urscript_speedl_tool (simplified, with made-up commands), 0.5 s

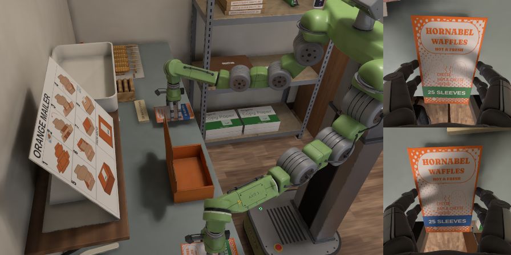R -61 1050 1333, -1 100 0, -22 0 98, 108, tips 19 -63 147, 18 61 147, -18 61 147, -18 -63 147. L 97 1047 554, 0 100 -1, -15 1 99, 108, tips 18 63 147, 18 -61 147, -18 -62 147, -18 63 147. Base. Camera 1889, 2 66 75, 100 -3 0

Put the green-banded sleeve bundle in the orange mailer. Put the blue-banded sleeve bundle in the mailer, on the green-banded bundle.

right: speedl(in_tool([-0.074, -0.073, -0.137, -0.01, 0.05, -0.83]), a=5)
right: rq_move(66)
right: set_thumb([0.000, 0.000, 0.000])
right: set_index([0.000, 0.000, 0.000])
right: set_middle([0.000, 0.000, 0.000])
right: set_ring([0.000, 0.000, 0.000])
left: speedl(in_tool([-0.035, 0.159, -0.103, -0.01, 0.00, 0.54]), a=5)
left: rq_move(66)
left: set_thumb([0.000, 0.000, 0.000])
left: set_index([0.000, 0.000, 0.000])
left: set_middle([0.000, 0.000, 0.000])
left: set_ring([0.000, 0.000, 0.000])
set_base([0.000, 0.000, 0.000])
